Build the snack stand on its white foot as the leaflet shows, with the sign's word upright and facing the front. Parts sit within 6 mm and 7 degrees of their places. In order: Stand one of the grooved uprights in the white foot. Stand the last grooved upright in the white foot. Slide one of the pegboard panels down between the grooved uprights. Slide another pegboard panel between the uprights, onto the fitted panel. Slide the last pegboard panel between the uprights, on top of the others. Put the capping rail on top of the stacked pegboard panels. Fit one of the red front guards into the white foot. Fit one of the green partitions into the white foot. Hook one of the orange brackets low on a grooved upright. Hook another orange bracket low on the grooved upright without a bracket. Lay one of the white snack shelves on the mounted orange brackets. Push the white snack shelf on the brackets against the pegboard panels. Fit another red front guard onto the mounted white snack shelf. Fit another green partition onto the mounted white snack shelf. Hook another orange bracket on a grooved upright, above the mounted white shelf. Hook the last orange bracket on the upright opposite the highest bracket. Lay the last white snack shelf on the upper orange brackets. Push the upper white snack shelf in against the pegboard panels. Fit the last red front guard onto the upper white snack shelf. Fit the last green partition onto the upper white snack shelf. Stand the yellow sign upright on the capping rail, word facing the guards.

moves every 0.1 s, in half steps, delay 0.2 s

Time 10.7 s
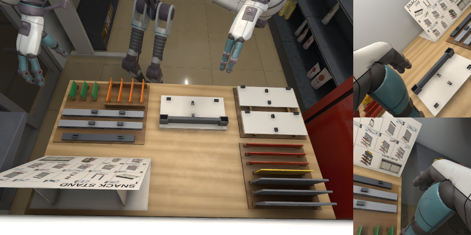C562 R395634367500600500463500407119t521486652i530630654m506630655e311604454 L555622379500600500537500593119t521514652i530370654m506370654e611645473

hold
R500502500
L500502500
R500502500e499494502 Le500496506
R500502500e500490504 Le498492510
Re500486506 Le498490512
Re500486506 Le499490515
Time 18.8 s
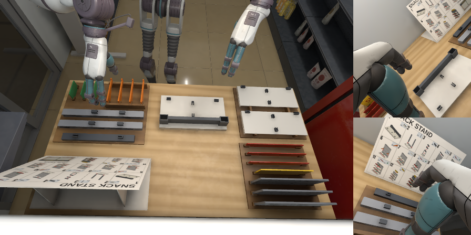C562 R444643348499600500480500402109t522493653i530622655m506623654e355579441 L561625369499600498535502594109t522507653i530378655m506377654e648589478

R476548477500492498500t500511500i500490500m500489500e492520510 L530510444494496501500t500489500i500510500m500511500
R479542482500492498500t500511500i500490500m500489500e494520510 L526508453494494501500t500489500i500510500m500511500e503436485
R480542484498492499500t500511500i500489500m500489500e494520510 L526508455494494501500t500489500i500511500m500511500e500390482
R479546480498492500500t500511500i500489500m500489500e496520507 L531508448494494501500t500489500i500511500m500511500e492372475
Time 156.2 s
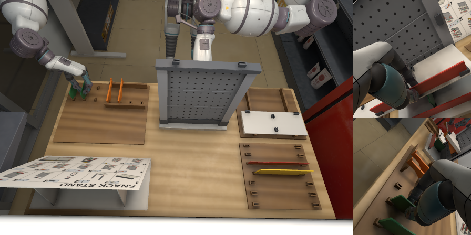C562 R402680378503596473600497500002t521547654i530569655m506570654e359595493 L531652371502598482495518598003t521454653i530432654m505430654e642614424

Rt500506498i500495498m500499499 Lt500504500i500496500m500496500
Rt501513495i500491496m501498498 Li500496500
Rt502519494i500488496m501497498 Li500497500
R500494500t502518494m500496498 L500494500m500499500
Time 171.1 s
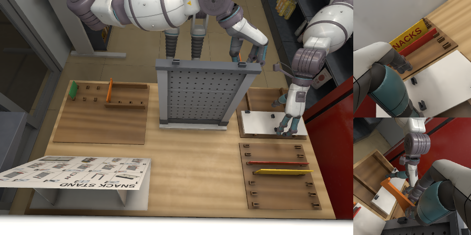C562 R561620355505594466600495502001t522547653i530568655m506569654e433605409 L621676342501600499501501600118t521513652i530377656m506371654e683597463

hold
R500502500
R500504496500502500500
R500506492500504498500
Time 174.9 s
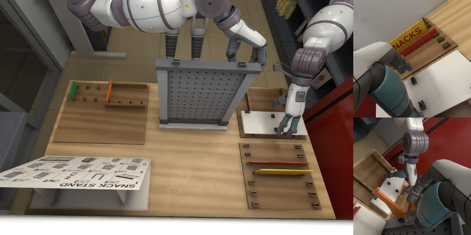C562 R558616357506594466600493499018t522539653i530577654m506577654e429604411 L621676342501600499501501600118t521513652i530377656m506371654e683597463

R394484524500500500500e411492545
R392496522e409498553
R392516518502500502500
R394526514
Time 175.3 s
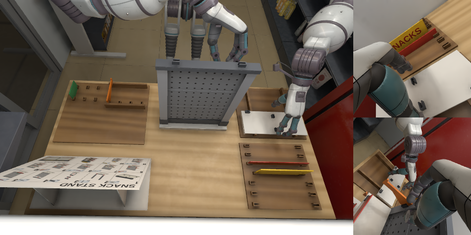C562 R538611362506593465600493499017t522539654i530577654m506576654e411602420 L621676342501600499501501600118t521513652i530377656m506371654e683597463

R396534510
R398542508500500502500
R398544506
R400546506502502502500
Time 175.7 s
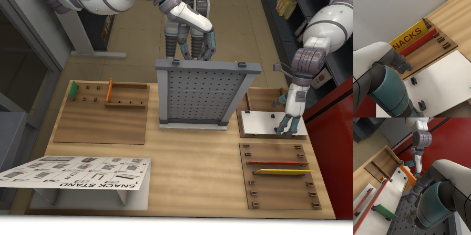C562 R516617365506594465600494499017t522539654i530577654m506576654e393604435 L621676342501600499501501600118t521513652i530377656m506371654e683597463

R402548506502502502500e437494573
R402548506500500504500
R402548506
R402550508
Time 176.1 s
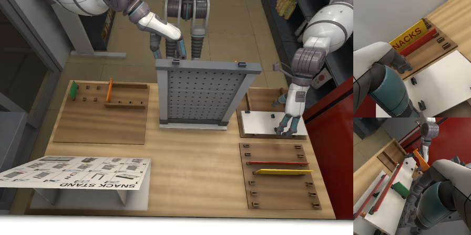C562 R491628366504594465600495499017t522539654i530577654m506576654e379604451 L621676342501600499501501600118t521513652i530377656m506371654e683597463

R402550508
R402550506500502502500
R404552506
R406556507e467478561
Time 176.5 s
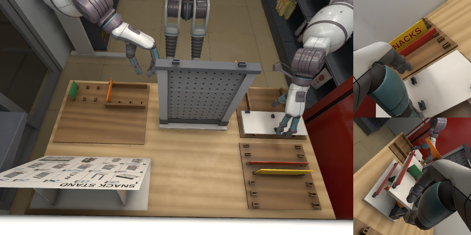C562 R473637368504594465600496499017t522539654i530577654m506576654e369602467 L621676342501600499501501600118t521513652i530377656m506371654e683597463

R408558507500500502500
R410558507
R412564507500500502500
R416570507
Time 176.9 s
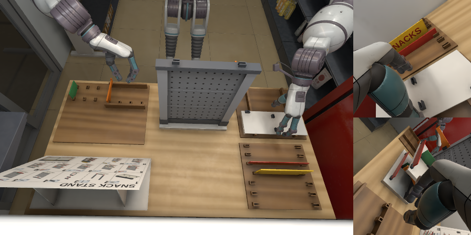C562 R452649369503594465600496498017t522539654i530577654m506576654e363598480 L621676342501600499501501600118t521513652i530377656m506371654e683597463

R430574507
R444574505
R468564503
R488546500
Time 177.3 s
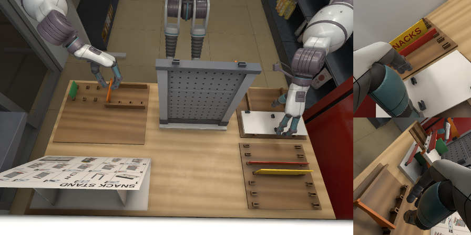C562 R434666371503594465600497499017t522539654i530577654m506576654e361598487 L621676342501600499501501600118t521513652i530377656m506371654e683597463

R498524500
hold
hold
hold
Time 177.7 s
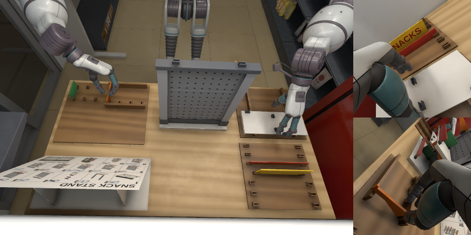C562 R432673371502594465600497498017t522539654i530577654m506576654e362600487 L621676342501600499501501600118t521513652i530377656m506371654e683597463

R500516500
R500530500e502504496
R502536502
R500530500
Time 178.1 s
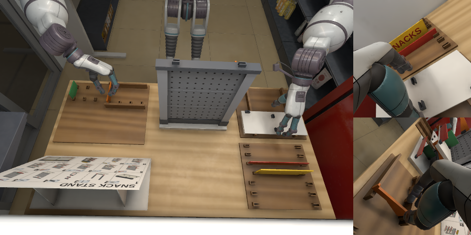C562 R432675371502594465600497498017t522539654i530577654m506576654e362601486 L621676342501600499501501600118t521513652i530377656m506371654e683597463

R500520500
hold
hold
hold
